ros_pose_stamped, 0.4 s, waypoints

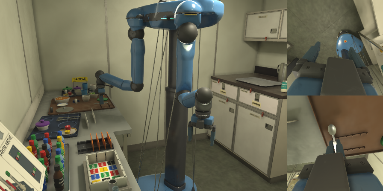R 214 -500 929, 0 0 -100, -41 -91 0, 11. L 246 454 960, 0 0 -100, 34 -94 0, 94. Base. Camera 1083 988 1445, -64 -72 -26, -75 67 -1
right_pose: {position: {x: 0.2137, y: -0.5005, z: 0.9290}, orientation: {x: 0.978, y: -0.207, z: 0.001, w: 0.001}}
right_gripper: {position: 0.0111}
left_pose: {position: {x: 0.2457, y: 0.4536, z: 0.9601}, orientation: {x: 0.985, y: 0.174, z: 0.000, w: 0.001}}
left_gripper: {position: 0.0940}
base: {forward: 0.0000, left: 0.0000, turn_left: 0.000}

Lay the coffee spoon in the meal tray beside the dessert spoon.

right_pose: {position: {x: 0.3570, y: -0.5119, z: 0.9297}, orientation: {x: 0.972, y: -0.233, z: 0.001, w: 0.002}}
right_gripper: {position: 0.0083}
left_pose: {position: {x: 0.2463, y: 0.4528, z: 0.9603}, orientation: {x: 0.985, y: 0.174, z: -0.001, w: 0.001}}
base: {forward: 0.0001, left: -0.0002, turn_left: 0.000}
